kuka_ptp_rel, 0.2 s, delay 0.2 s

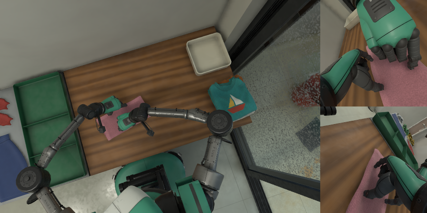R joints 101 42 -111 107 108 -38 -52, 447 -27 26, 16 2 -99, -19 98 -1, 53, tips 15 1 124, 15 93 126, 6 43 74, -10 41 66, -21 39 59. L joints 91 32 -98 84 107 -44 -37, 537 0 24, 0 -2 -100, -19 98 -2, 53, tips 15 0 125, 15 -94 126, 6 -44 74, -10 -40 66, -21 -39 60. Torso joints 203. Base. Camera 301 -155 1164, 16 -5 -99, -32 -95 0

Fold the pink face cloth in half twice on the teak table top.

R: PTP_REL {A1 -0.03, A2 -0.01, A3 0.03, A4 -0.05, A5 0.04, A6 -0.03, A7 -0.06}
L: PTP_REL {A1 -0.05, A2 -0.10, A3 0.04, A4 -0.18, A5 0.04, A6 -0.04, A7 -0.09}
L: GRIP(33.9)
L: SET_thumb({thumb_x 0.1, thumb_y -12.1, thumb_z 1.0})
L: SET_index({index_x 1.0, index_y 11.8, index_z 1.0})
L: SET_middle({middle_x 0.0, middle_y 0.0, middle_z -2.0})
L: SET_ring({ring_x 0.0, ring_y 0.0, ring_z -2.0})
L: SET_little({little_x 0.0, little_y 0.0, little_z -2.0})
